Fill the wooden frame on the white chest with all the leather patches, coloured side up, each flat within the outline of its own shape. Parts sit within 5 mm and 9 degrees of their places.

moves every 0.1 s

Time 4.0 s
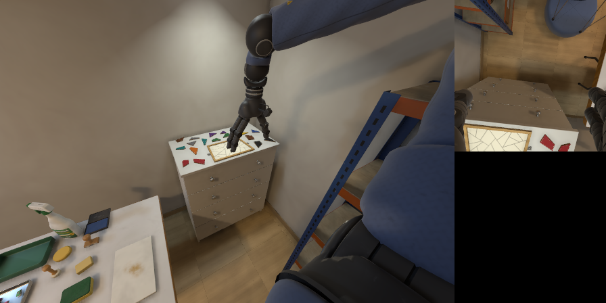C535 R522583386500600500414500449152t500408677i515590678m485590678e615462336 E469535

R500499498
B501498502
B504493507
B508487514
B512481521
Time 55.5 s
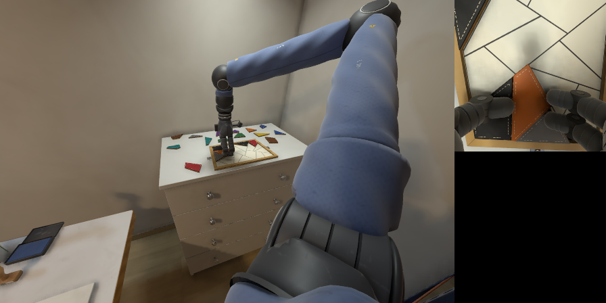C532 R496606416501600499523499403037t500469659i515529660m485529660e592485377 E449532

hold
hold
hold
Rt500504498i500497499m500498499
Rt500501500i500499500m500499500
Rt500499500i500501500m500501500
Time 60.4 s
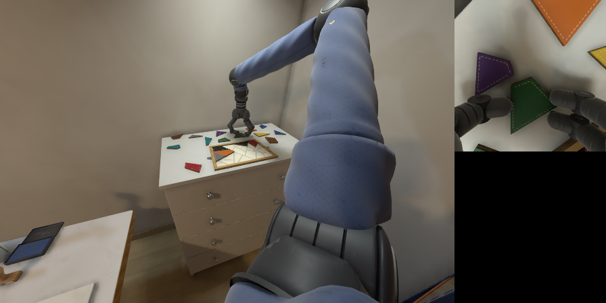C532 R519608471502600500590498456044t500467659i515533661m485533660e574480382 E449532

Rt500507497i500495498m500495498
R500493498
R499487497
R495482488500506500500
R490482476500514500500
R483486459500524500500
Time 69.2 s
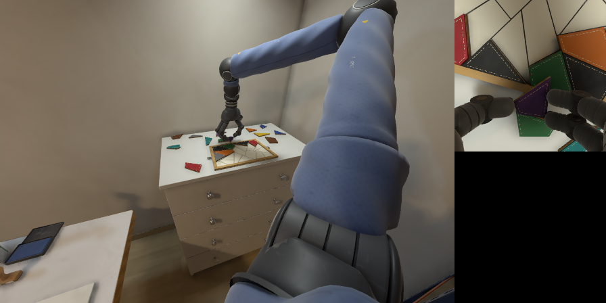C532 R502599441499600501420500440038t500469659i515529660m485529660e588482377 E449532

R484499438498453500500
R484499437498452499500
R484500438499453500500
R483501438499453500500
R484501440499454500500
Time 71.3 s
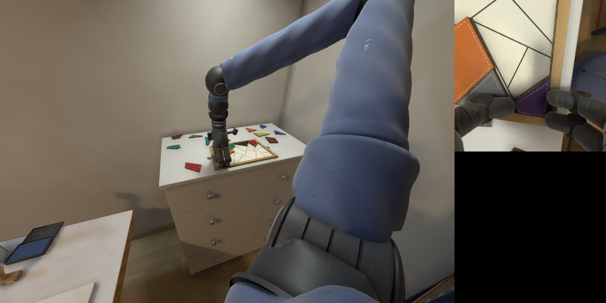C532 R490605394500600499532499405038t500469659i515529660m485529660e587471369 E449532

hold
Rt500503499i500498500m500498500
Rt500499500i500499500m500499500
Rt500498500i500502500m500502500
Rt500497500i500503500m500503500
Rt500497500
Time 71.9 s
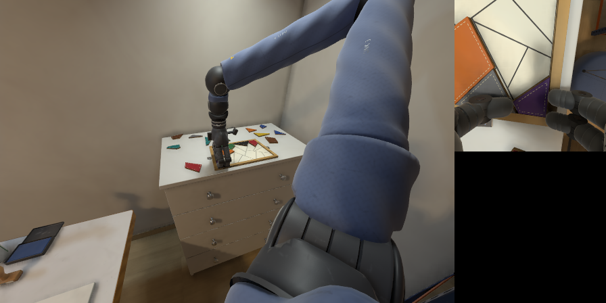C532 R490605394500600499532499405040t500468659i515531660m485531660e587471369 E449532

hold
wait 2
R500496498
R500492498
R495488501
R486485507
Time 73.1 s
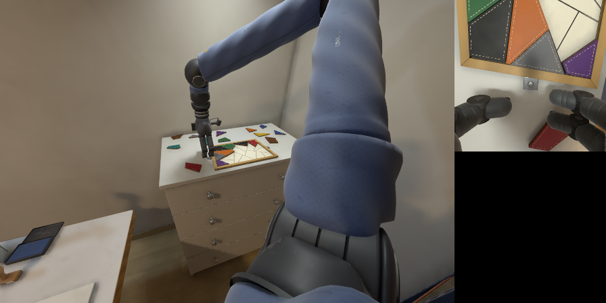C532 R472600406501600498533498406044t500466659i515532660m485532660e564465374 E449532

R453498529501499501500e458513523
R454499529e456512520
R453500530501499501500e454514519
R451502530e455520522
R452507530501499501500e452521519
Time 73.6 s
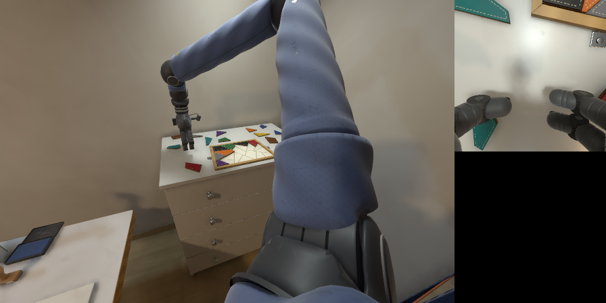C532 R444600424501600499535498406044t500466659i515532660m485532660e539471384 E449532

R457510527e454520516
R464509522e466526518
R475507515501500501500e481528519
R488505508e492523515
R496501502e497515510
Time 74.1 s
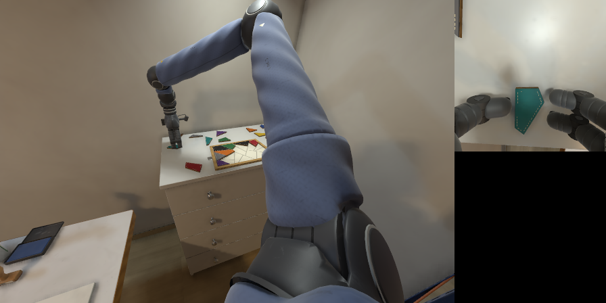C532 R428605435501600499535498406044t500466659i515532660m485532660e524482391 E449532

R499499499
hold
hold
hold
R501502499t500502500i500496500m500496500
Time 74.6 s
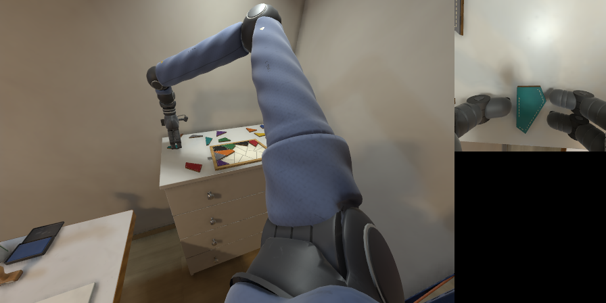C532 R428606435500600499535499406044t500466659i515532660m485532660e524483392 E449532

R501505500
Rt500504500
R500500499i500499499m500499499
Rt500505499i500498499m500498499
Rt500500499m500499500
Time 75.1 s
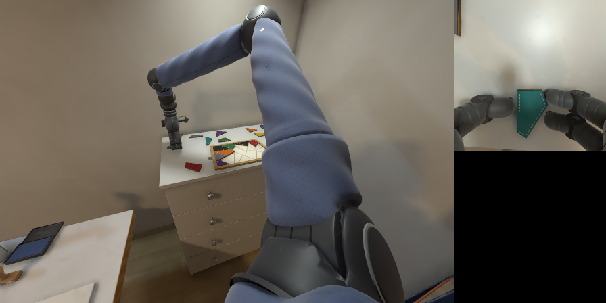C532 R428607435500600499535499406036t500470658i515528660m485528660e524484392 E449532

Rt500502500i500497500m500497500
Rt500503501i500496501m500496501
Ri500496501m500495501
Rt500504500i500495500m500495500
Rt500499500i500499500m500499500
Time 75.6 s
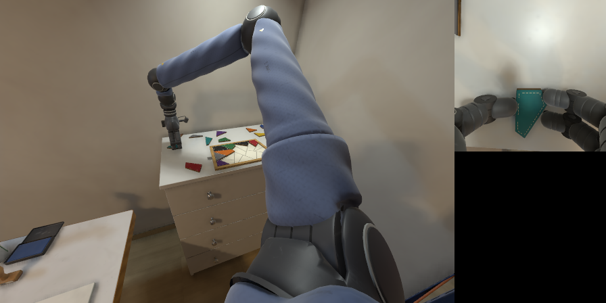C532 R428607435500600499535499406029t500473659i515525661m485524661e524484392 E449532

Rt500501498i500498498m500499498
Rt500503498i500497498m500498498
Rt500504498
Ri500498499
R500493498i500497499m500497499
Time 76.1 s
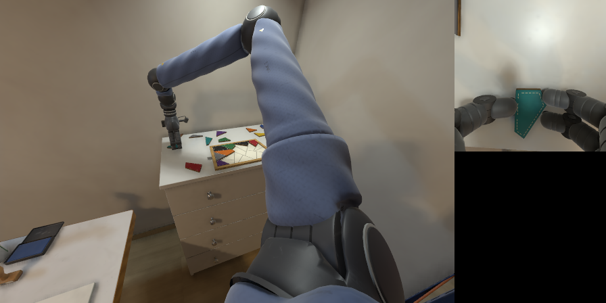C532 R428607435500600499535499406029t500472659i515524660m485524660e524484393 E449532

R502487497
R511483493500502500500
R523482488500504500500
R539485480500507500500
R552489473500509500500e557504500
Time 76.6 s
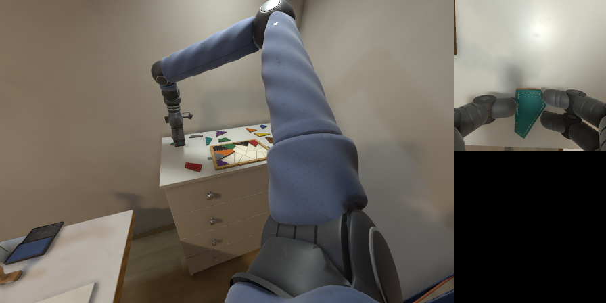C532 R437601431500600499530500405029t500473659i515524660m485524660e536480391 E449532

R559494470499510499500e563510500
R559497470499511499500t500505498i500496499e563514499
R557499470499511499500m500496499
R557499470499510499500t500506498
R557499471499510499500
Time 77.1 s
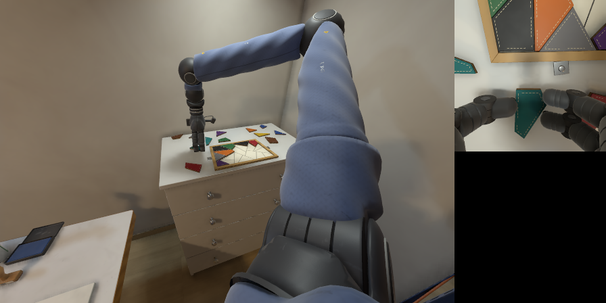C532 R467600416499600499511499401029t500473659i515524660m485524660e571488389 E449532

R555499471499510499500e558530493
R545500476499508498500i500495498e546529495
R534500482499506498500
R528500485500505498500
R528500485500505498500e527518494
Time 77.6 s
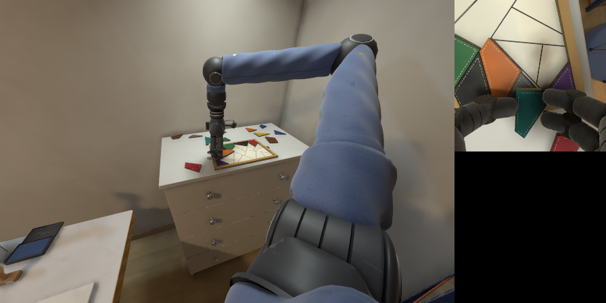C532 R489600405499600499498499400029t500473659i515524661m485524660e595502385 E449532

R528501485499505499500e526513491
R527504485499505499500e526509488
R524506487500505499500t500505497i500496498e522506488
R516505491i500495498e514501490
R508502495e506496494
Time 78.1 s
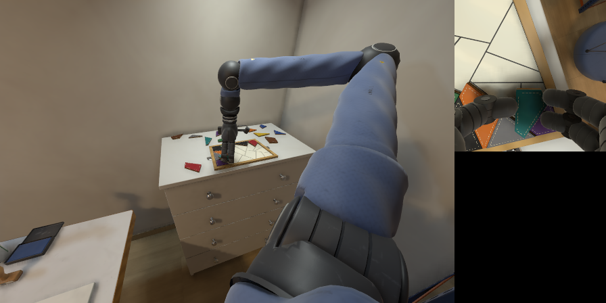C532 R501603399499600499490499401029t500473659i515524661m485524660e607506380 E449532

Rt500504499i500496499m500497499e502498498
hold
Rt500504498
R501498498500501500500
hold
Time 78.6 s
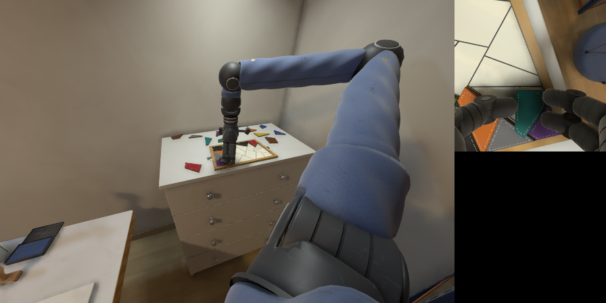C532 R502603398500600499490499401029t500473659i515524661m485524660e608504379 E449532

hold
R499499499
R498500498500499499500e498494499
R499501497500498499500e495489497
R499502497e498488495
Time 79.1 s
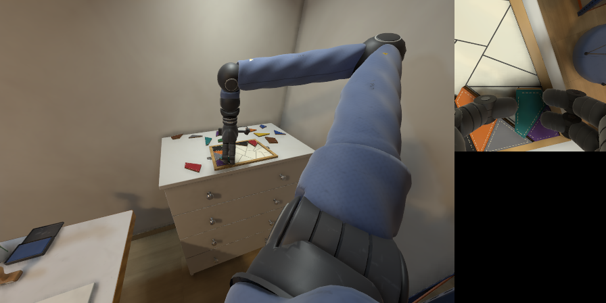C532 R501604398501600498491498400029t500473659i515524661m485524661e606501378 E449532

R500503498e500493496
R500502499e500493496
R500501499e500492495
R499500498e500489494
R499498497e499491495
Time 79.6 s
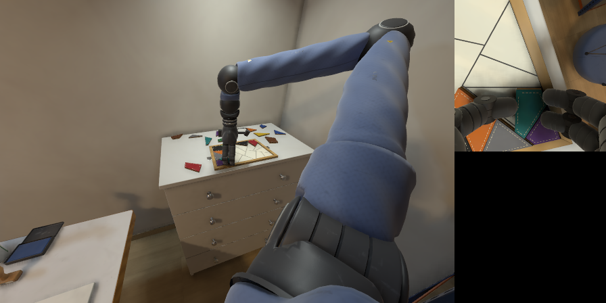C532 R501605398500600498491498400029t500473659i515524661m485524661e604494375 E449532

Re501497498
hold
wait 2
Rt500502499i500498499m500498499
Rt500501500i500499500m500499500
Rt500499500i500501500m500501500
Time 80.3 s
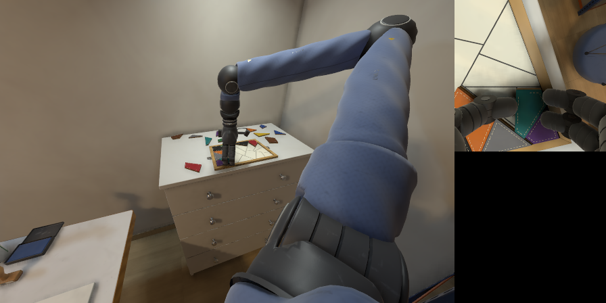C532 R501605397500600498491498400029t500473659i515524661m485524661e604492375 E449532

Rt500497500i500503500m500503500
Rt500496500i500504500m500505500
Rt500497500i500504500
Rt500499500
Ri500501499
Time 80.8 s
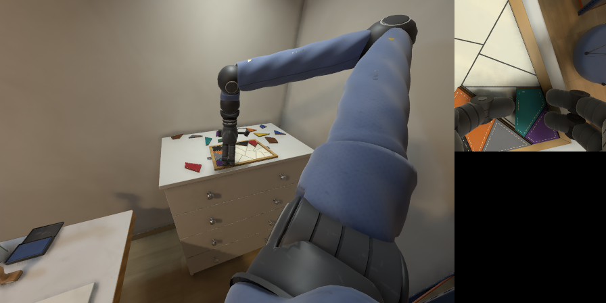C532 R501605397500600498491498400037t500469659i515529661m485529661e604492375 E449532

R500497498
R500494498e500493495
R502490501e499482488
R510485509500502500500e500471479
R521485519500506500500e504470474
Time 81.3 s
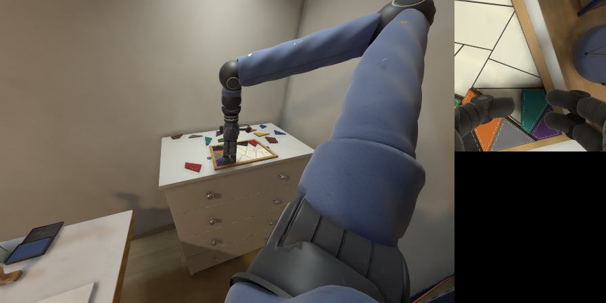C532 R503602399500600498490498401037t500469659i515528660m485529661e603484369 E449532

R535490533500509500500e513486478
R544496544500511501500e520503486
R548499549501512501500
R548499548501513500500
R547498546501512499500
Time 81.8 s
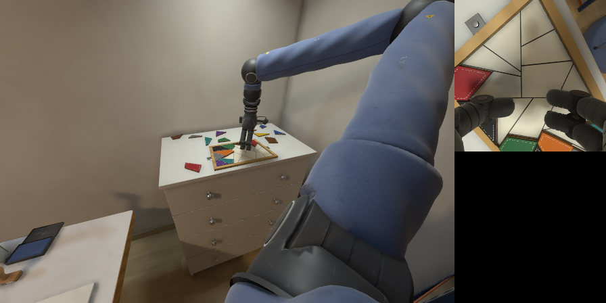C532 R527600424498600498468497405037t500469659i515528660m485529661e611483361 E449532

R546497546501512498500
R546497547501512499500
R547498547502512499500
R548499548502512499500
R547499547501513499500
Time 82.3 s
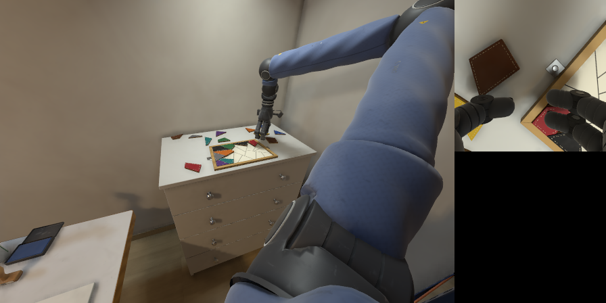C532 R552600450499600498449497414037t500469659i515528660m485529661e613485361 E449532

R546500547501513499500e490507515
R547502548501512499500
R546505548502512499500
R545509545502512499500
R537511537501510499500
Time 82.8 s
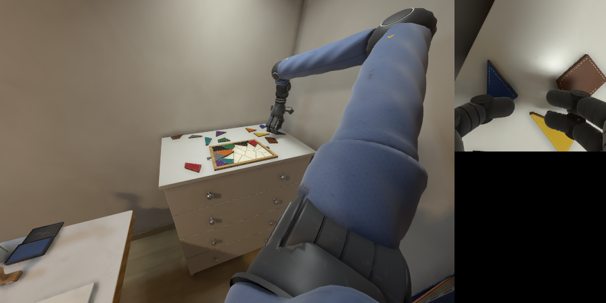C532 R576604475498600498431497428037t500469659i515528660m485529661e608490369 E449532

R527508527501507499500
R514505514
R506502505501502499500
R502500500501501499500
R500499499
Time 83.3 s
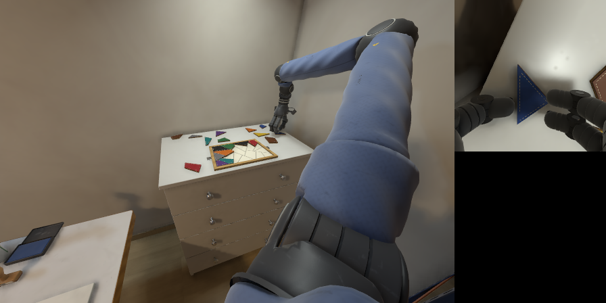C532 R582606481499600499427498431037t500469659i515528660m485529661e605494374 E449532

hold
hold
hold
R500502498
R501505498
R501504498
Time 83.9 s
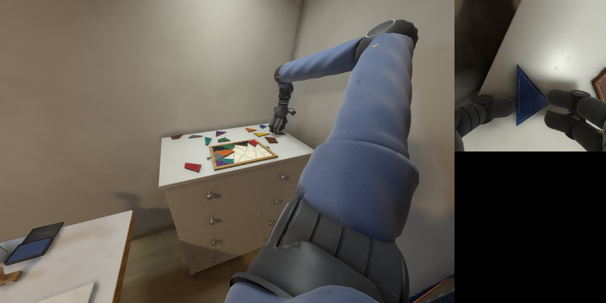C532 R582607481499600499427499431037t500469659i515528660m485529661e605494374 E449532

hold
R500499498
hold
Rt500505499i500496500m500495499
Rt500506499i500495500m500494499
Rt500505500i500495500
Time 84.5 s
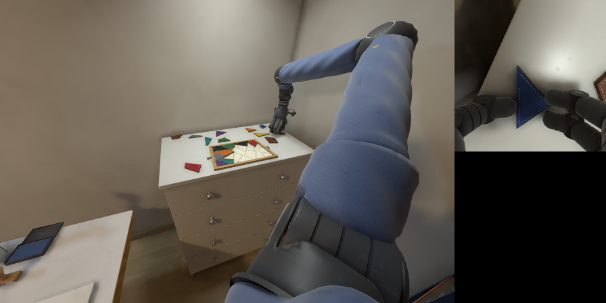C532 R582608481499600499427499431031t500473658i515526660m485526660e606495374 E449532

Rt500503500i500495500m500495500
Rt500499499i500499499m500499499
Rt500501498i500498499m500498499
Rt500504497i500497498m500497498
hold
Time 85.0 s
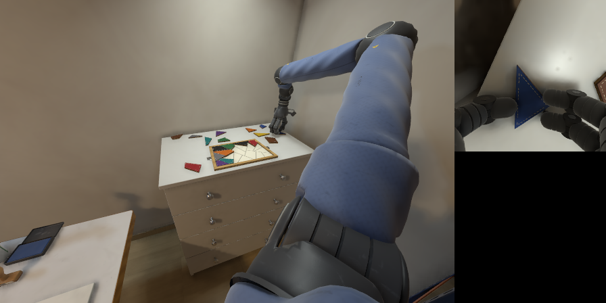C532 R582609481499600499427499431029t500472658i515524660m485524660e606495374 E449532

R500497498t500506498i500496499m500496499
R500492498
R498486497500499500500
R491483491500495500500t500505498i500495498
R482483482500490500500
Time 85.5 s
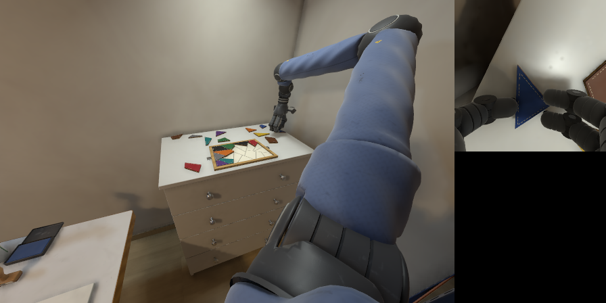C532 R580605480499600499429499429029t500473658i515525661m485524660e605492373 E449532

R469484469501483500500
R459487460500477500500
R455492456500474500500
R453497455499473500500
R453499455499473500500
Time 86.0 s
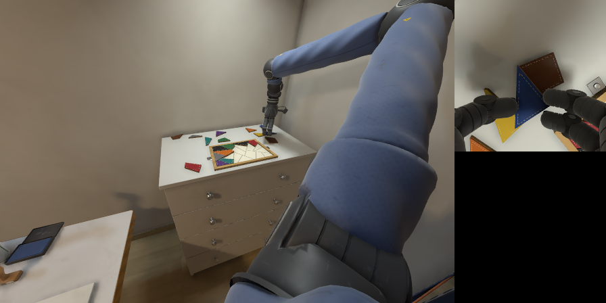C532 R558600458501600500467500406029t500473659i515525660m485524660e607482364 E449532

R453499456499473501500
R453499455499473501500
R453499456499473501500
R453499456499473501500
R453499456499473501500
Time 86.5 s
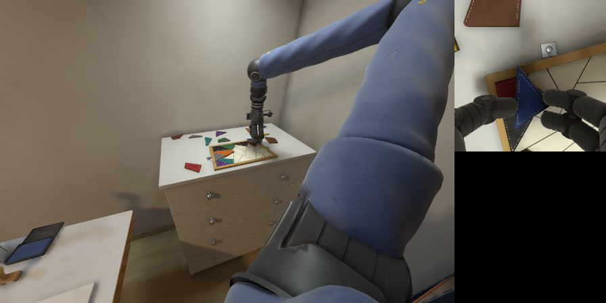C532 R533600436501600500516500401029t500473659i515525660m485524660e605476360 E449532

R452500455499473501500e487492502
R452500455499473501500
R453500456499473501500
R454501457499474501500
R462504464499478501500
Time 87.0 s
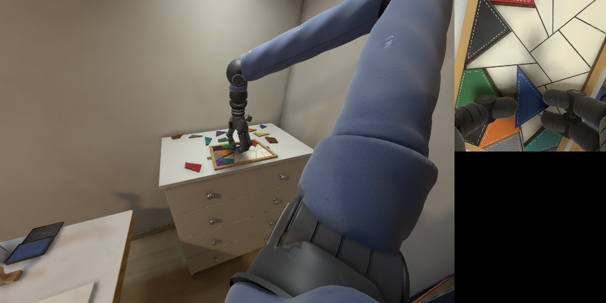C532 R509600413502600500560499420029t500473659i515525660m485524660e597470361 E449532

R470506473499483501500
R482506484499490501500
R492504491499496501500
hold
hold
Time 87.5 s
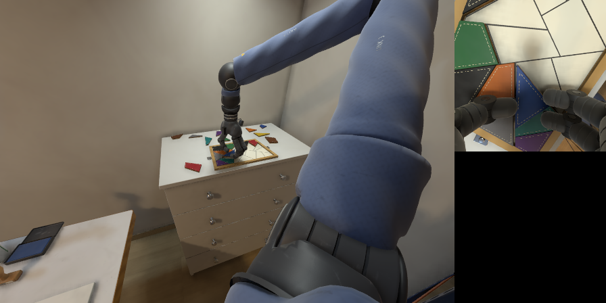C532 R503603407501600499570499428029t500473659i515525660m485524660e593469364 E449532

R499498499
hold
R499499499500499500500
hold
hold
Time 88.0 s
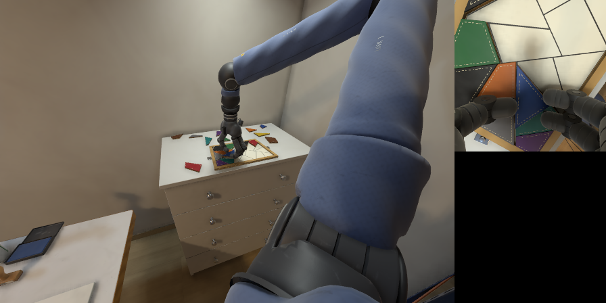C532 R502603407501600499570499429029t500473659i515525660m485524660e592470364 E449532

R501500498499498499500
R501502498
R500504499
R500503499
R500502498
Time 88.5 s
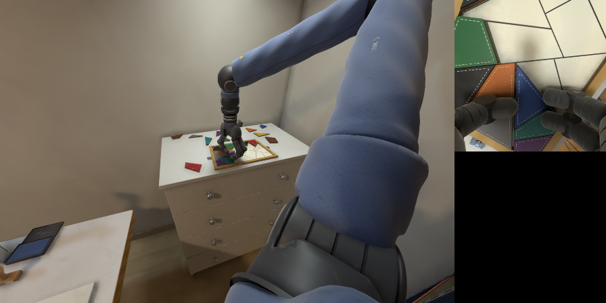C532 R503605407502600498571497430029t500473659i515525660m485524660e591470365 E449532

R499500498
R497499498
hold
hold
hold
Rt500504499i500496499m500497499
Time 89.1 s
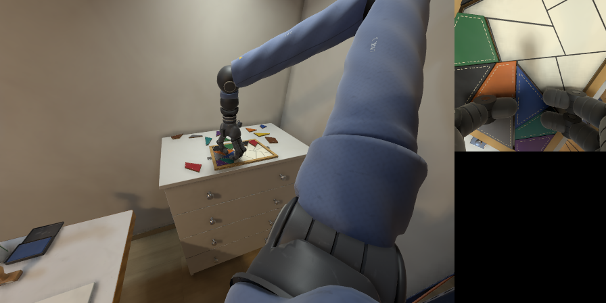C532 R502605407502600498571497430029t500473659i515525660m485524660e591470366 E449532

Rt500501500i500499500m500499500
Rt500499500i500501500m500501500
Rt500498500i500503500m500503500
Rt500496500i500504500m500504500
Rt500495500i500506500m500506500
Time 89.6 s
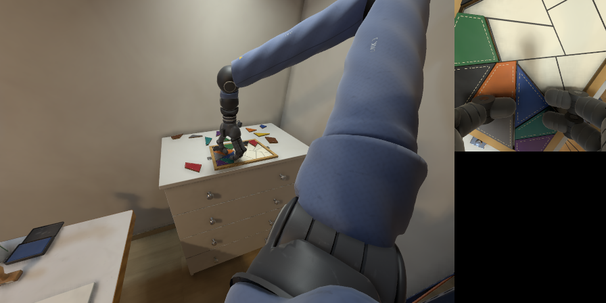C532 R502605407502600498571497430033t500471659i515527661m485527661e591470366 E449532

hold
hold
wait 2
R500498498
R500494498
R499490499500501500500
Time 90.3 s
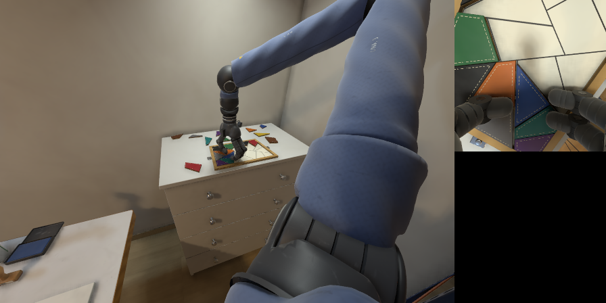C532 R502605407502600498571497430041t500467659i515531661m485531661e591470365 E449532

R495486506500508500500
R491485514500518500500
R484489526500532500500
R478495535500543500500
R476498539501548500500
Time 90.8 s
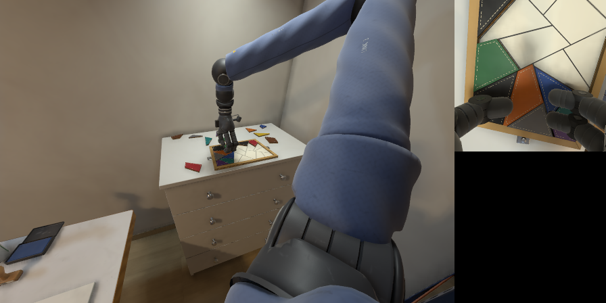C532 R497600416501600497543497410041t500467659i515531661m485531661e585471370 E449532

R476499539501549500500
R476498539501549500500
R476498539501549500500
R475499539502549500500
R475501539502549500500
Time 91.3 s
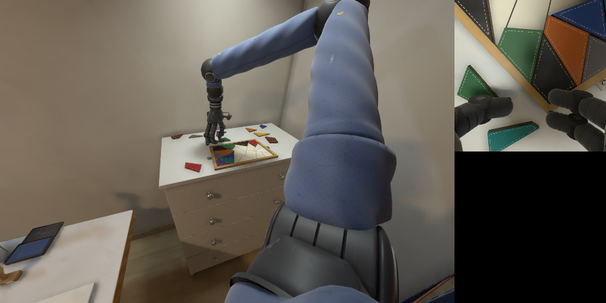C532 R483600439499600498448498415041t500467659i515531661m485531661e571478382 E449532

R475505539501549500500
R476509538501547500500
R480510531501540500500
R485508523502531500500
R492504513502518501500
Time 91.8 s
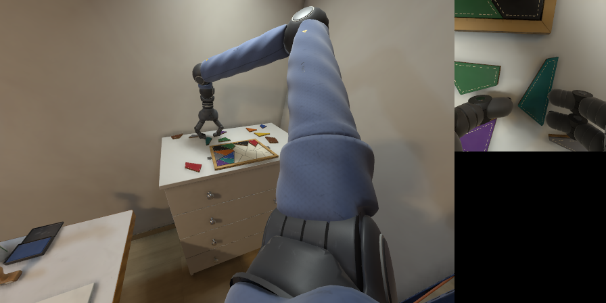C532 R472605457499600499403499475041t500467659i515531661m485531661e556485391 E449532

R496502505501508501500
hold
R500499499
R500498499501500500500
hold
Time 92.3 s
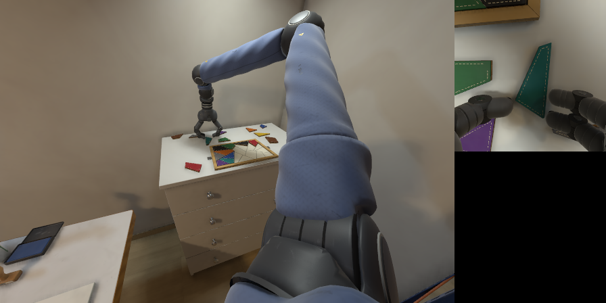C532 R470606459499600500402499483041t500467659i515531661m485531661e555487392 E449532

hold
R500502498500500500500
R501505498
R501504498
hold
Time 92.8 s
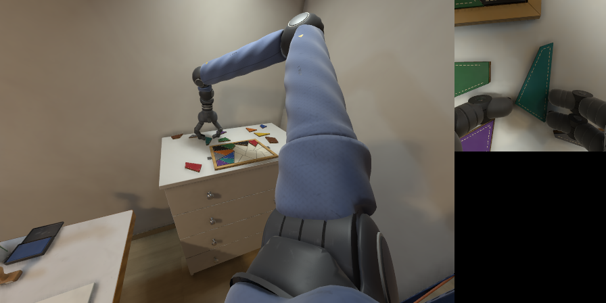C532 R471608459499600500402499483041t500467659i515531661m485531661e555487392 E449532

hold
hold
Rt500508500i500494500m500494500
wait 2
Rt500500499i500499499m500499499
Rt500502498i500497498m500497498
Rt500504497i500496497m500495497
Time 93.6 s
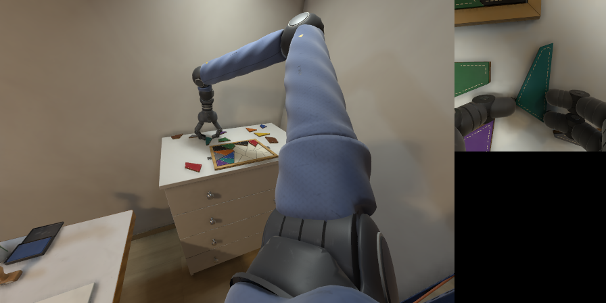C532 R471608459499600500402499483035t500471659i515528661m485528661e555487393 E449532

R500495498t500505497i500496498
R500489498t500506497
R504485494500501500500
R511483487500502500500
R522484476500503500500
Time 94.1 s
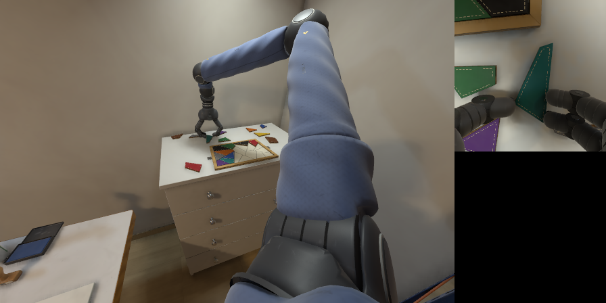C532 R473603457499600500401499484035t500471659i515528660m485528660e559485391 E449532

R533486465500505500500
R539491459500506500500
R539495458499506500500
R536498460499506499500
R533499463499506499500
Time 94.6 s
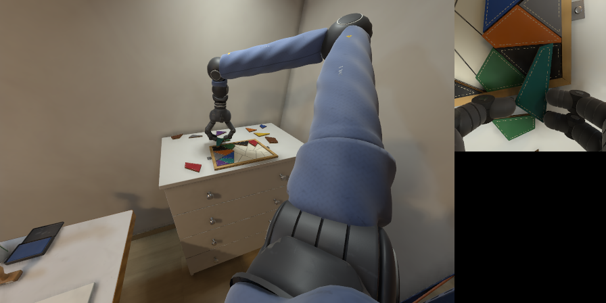C532 R490599438498600501400498494035t500471659i515528660m485528660e586490384 E449532

R532499465499505499500
R530499467499505499500
R528500469499504499500e528505485
R527501471499504499500e522488478
R525501472499504499500e517477473
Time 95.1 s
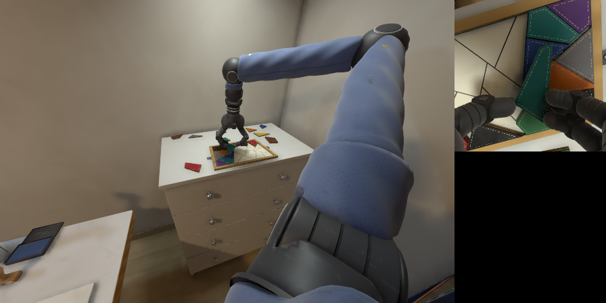C532 R505600422498600501400498502035t500471659i515528660m485528660e605495375 E449532

R523505474499504499500e513474472
R518506480499503499500e508480479
R511504488e506492489
R505502495500501500500
hold
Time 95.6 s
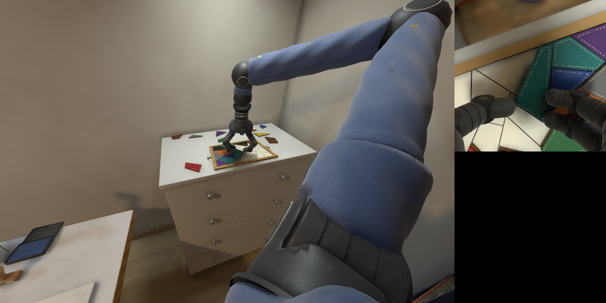C532 R513603414498600501400498506035t500471659i515528660m485528660e609486366 E449532

hold
hold
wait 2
R499499499
R498501498500499500500
R498502498
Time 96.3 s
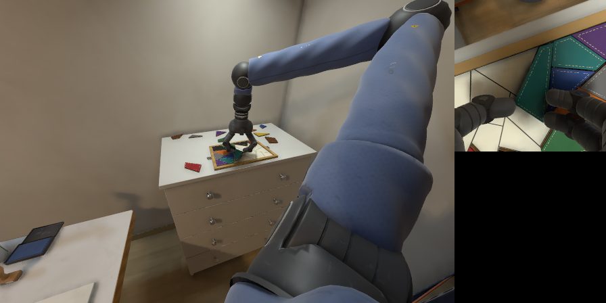C532 R513603414498600500400498506035t500471659i515528660m485528660e609487366 E449532

R499503498501499499500
R500503499
hold
R499500498500499501500
R498499498
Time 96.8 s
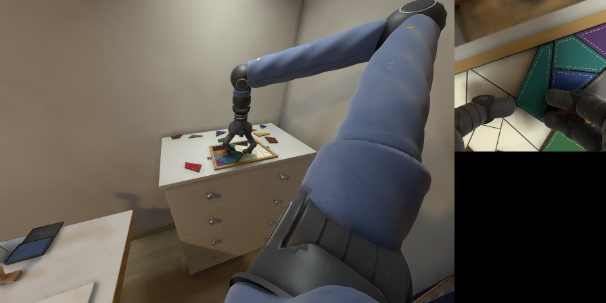C532 R513605413499600501400499505035t500471659i515528660m485528660e609487367 E449532

R498499498500499500500
hold
hold
hold
hold
Rt500504498i500497499m500497499
